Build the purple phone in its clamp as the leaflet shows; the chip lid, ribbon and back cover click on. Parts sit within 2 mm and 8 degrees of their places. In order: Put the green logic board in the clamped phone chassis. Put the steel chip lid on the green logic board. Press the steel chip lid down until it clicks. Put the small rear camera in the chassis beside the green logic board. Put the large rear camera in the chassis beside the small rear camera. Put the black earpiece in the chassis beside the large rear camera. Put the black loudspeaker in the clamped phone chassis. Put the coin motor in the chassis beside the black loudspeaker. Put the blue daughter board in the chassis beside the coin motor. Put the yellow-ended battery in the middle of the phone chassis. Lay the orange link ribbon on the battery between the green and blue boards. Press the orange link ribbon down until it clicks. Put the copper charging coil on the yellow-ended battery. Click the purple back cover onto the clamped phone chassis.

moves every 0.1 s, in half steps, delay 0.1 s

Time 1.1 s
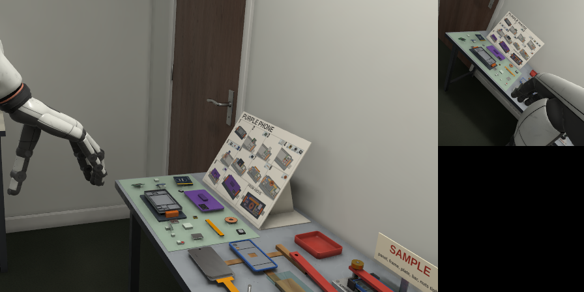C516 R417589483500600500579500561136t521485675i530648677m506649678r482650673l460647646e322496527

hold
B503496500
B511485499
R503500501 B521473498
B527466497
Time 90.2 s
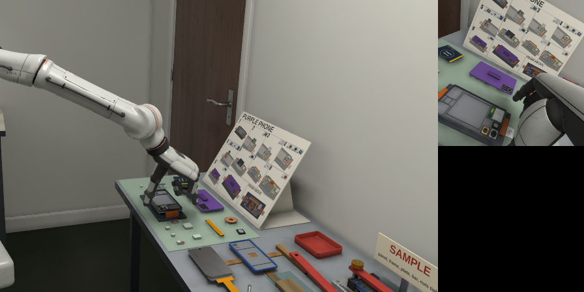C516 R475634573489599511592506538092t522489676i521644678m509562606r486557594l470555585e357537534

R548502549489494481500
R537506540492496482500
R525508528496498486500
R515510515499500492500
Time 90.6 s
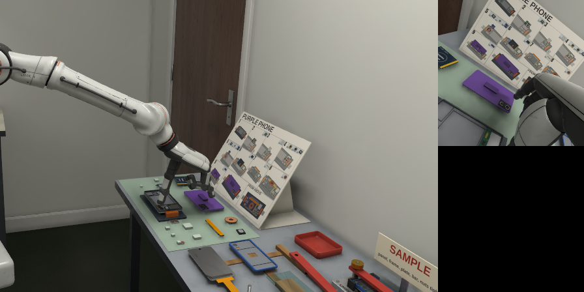C516 R486634583501600503591497542100t521484675i521648676m509562606r486557594l470555585e362539538

R507510506
R501508502
R498506501
R497504499
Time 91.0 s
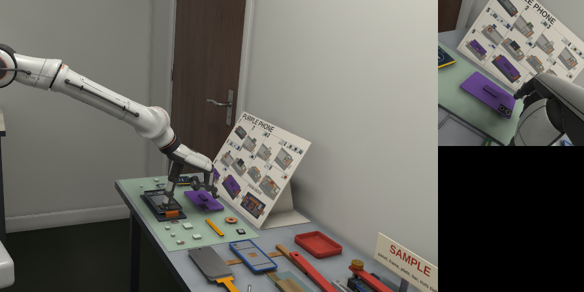C516 R489636585505600502591495542100t521484675i521648676m509562606r486557594l470555585e364539539

R498502496
R500500496
R500500496
R501500493
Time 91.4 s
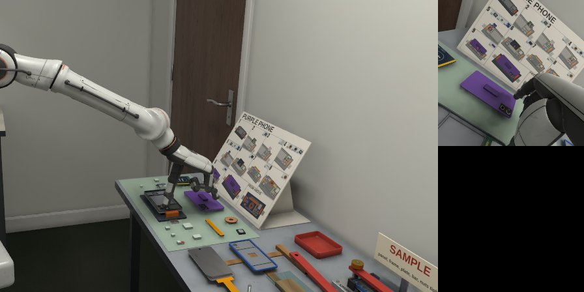C516 R489637585505600502591495542100t522484675i521648676m509562606r486557594l470555585e364539539

hold
R500500496t499501500
hold
hold
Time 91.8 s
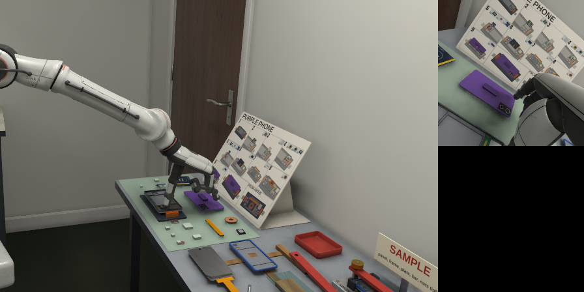C516 R489637584505600502591495542100t522484675i521648676m509562606r486557594l470555585e365539539

R499492498
R497484497
R485476491
R469474483
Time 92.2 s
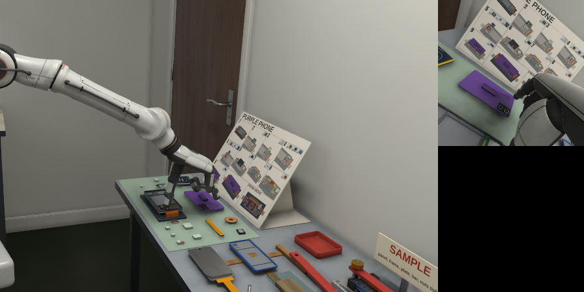C516 R489636583505600502591495542099t521485675i521648676m509562606r486557594l470555585e364539539

R460478478
R461486480
R475494487
hold
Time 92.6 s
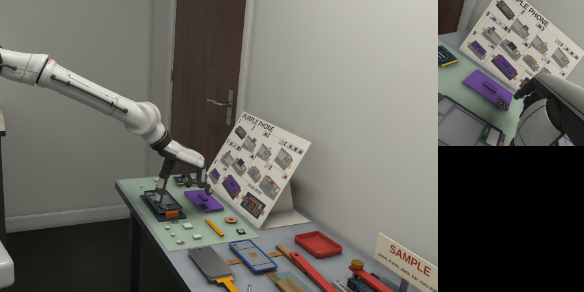C516 R482632580506600503591494542099t521485675i521648676m509562606r486557594l470555585e356536536

hold
hold
R498498501
hold
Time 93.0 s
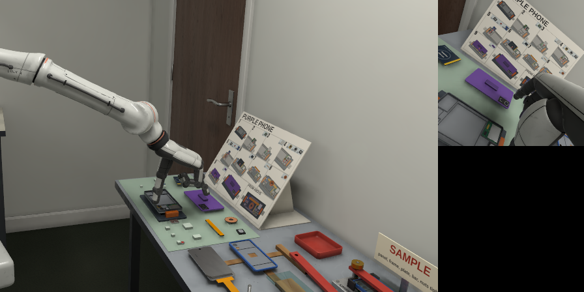C516 R481632579505600502591494542099t521485675i521648676m509562606r486557594l470555585e355536536

hold
hold
R514498507
R528500514
R533508516
